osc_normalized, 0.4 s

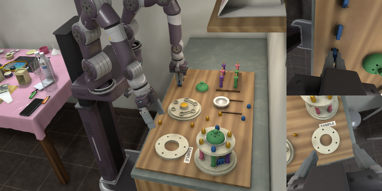R 348 -305 197, 37 -15 -92, -7 -99 13, 94. L 324 190 43, 0 0 -100, 100 -1 0, 9. Base. Camera 673 -1109 944, -34 74 -58, 94 31 -14

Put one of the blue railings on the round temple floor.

[0.000, 0.000, 0.000, 0.000, 0.000, 0.000, -1.00, -0.002, -0.005, 0.027, 0.000, 0.000, 0.000, 1.00, 0.000, 0.000, 0.000]
